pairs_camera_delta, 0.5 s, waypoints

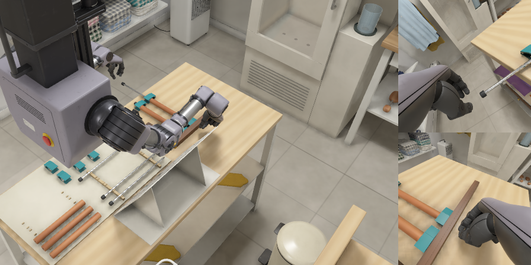R 13 -32 1922, -51 64 57, 47 -35 81, 0, tips 15 41 123, 21 51 125, 5 49 125, -12 41 60, -27 39 55. L -401 -280 2135, -5 68 73, -62 55 -56, 18, tips 15 -30 124, 22 -64 125, 5 -64 125, -11 -40 66, -27 -38 59. Base. Camera 2231, 5 -68 -73

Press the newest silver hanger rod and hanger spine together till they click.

R: position x=+0 y=+7 z=+8 rotation rx=+0.1 ry=+0.1 rz=-0.1 grip=+1 thumb thumb_x=+1 thumb_y=+3 thumb_z=-1 index index_x=+0 index_y=-2 index_z=-1 middle middle_x=+0 middle_y=-1 middle_z=+0 ring ring_x=+0 ring_y=+0 ring_z=+0 little little_x=+0 little_y=+0 little_z=+0 | L: position x=+0 y=+11 z=+9 rotation rx=+0.0 ry=+0.0 rz=+0.0 grip=-7 thumb thumb_x=+0 thumb_y=-4 thumb_z=+0 index index_x=+0 index_y=+5 index_z=+0 middle middle_x=+0 middle_y=+4 middle_z=+0 ring ring_x=+0 ring_y=+0 ring_z=-1 little little_x=+0 little_y=+0 little_z=+0 | base forward=+0 left=+0 turn_left=+0.0
